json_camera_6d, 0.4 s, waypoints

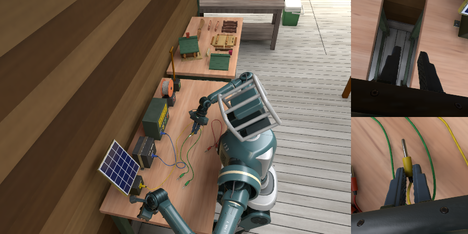R 124 95 1660, -29 89 35, -69 -45 56, 12. L -158 441 1174, -43 56 71, 25 -68 69, 27. Base. Camera 1298, -9 -72 -69
{"right": {"position": [0.124, 0.095, 1.660], "rotation": [-0.656, 0.081, -0.750, -0.695, -0.453, 0.559], "gripper": 0.012}, "left": {"position": [-0.158, 0.441, 1.174], "rotation": [-0.867, -0.473, -0.157, 0.249, -0.684, 0.686], "gripper": 0.027}, "base": [0.000, 0.000, 0.000]}

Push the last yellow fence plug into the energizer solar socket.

{"right": {"position": [0.079, 0.070, 1.665], "rotation": [-0.828, -0.089, -0.553, -0.396, -0.606, 0.690], "gripper": 0.000}, "left": {"position": [-0.158, 0.441, 1.174], "rotation": [-0.867, -0.473, -0.157, 0.249, -0.684, 0.686], "gripper": 0.027}, "base": [0.000, 0.000, 0.001]}
